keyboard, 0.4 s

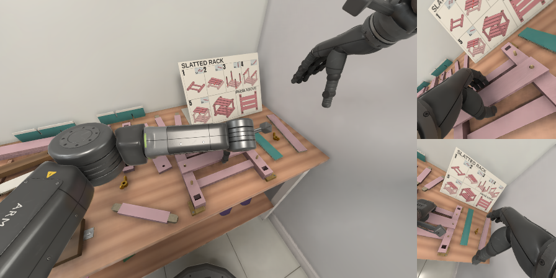R 255 174 350, 0 100 0, -17 0 99, 96, tips 15 -12 123, 21 106 124, 4 106 125, -13 107 122, -28 104 102. L 51 435 359, 1 100 2, 40 2 -92, 58, tips 15 -10 124, 21 -83 125, 4 -83 125, -12 -83 121, -27 -83 110. Base. Camera 1262, 2 71 70, 100 -3 0

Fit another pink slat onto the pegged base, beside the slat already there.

L> a46 r33 w4 e9 index 0 -1 0 middle 0 -1 0 ring 0 -1 1 little 0 -1 0
